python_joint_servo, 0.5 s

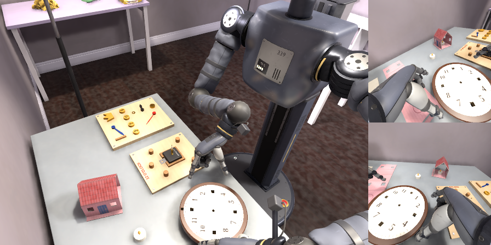R joints 30 2 -65 112 -12 -101 101, 447 96 70, 22 42 -88, 88 -47 0, 72, tips 15 -13 123, 16 105 124, 6 43 75, -10 40 68, -21 39 61. L joints 66 64 -82 84 121 -45 -19, 549 285 70, -22 -41 -88, -88 47 0, 72, tips 15 12 123, 16 -105 124, 6 -44 74, -10 -40 66, -22 -39 59. Torso joints 653. Base. Camera 787 428 726, -43 -60 -68, -82 57 1
right.servo_j([0.523, 0.032, -1.137, 1.956, -0.212, -1.766, 1.755])
right.gripper.move(0.072)
right.move_thumb(0.015, -0.013, 0.123)
right.move_index(0.016, 0.105, 0.124)
right.move_middle(0.006, 0.043, 0.075)
right.move_ring(-0.010, 0.040, 0.068)
right.move_little(-0.021, 0.039, 0.061)
left.servo_j([1.159, 1.120, -1.436, 1.472, 2.105, -0.788, -0.332])
left.gripper.move(0.072)
left.move_thumb(0.015, 0.012, 0.123)
left.move_index(0.016, -0.105, 0.124)
left.move_middle(0.006, -0.044, 0.074)
left.move_ring(-0.010, -0.040, 0.066)
left.move_little(-0.022, -0.039, 0.059)
torso.move(0.653)
base.move(0.000, 0.000, 0.000)

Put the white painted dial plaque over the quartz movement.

right.servo_j([0.482, 0.050, -1.158, 1.897, -0.242, -1.679, 1.786])
right.gripper.move(0.071)
right.move_index(0.015, 0.105, 0.124)
right.move_middle(0.007, 0.044, 0.074)
right.move_ring(-0.010, 0.040, 0.067)
right.move_little(-0.021, 0.039, 0.060)
left.servo_j([1.092, 1.089, -1.427, 1.433, 2.118, -0.748, -0.388])
left.move_little(-0.021, -0.040, 0.059)
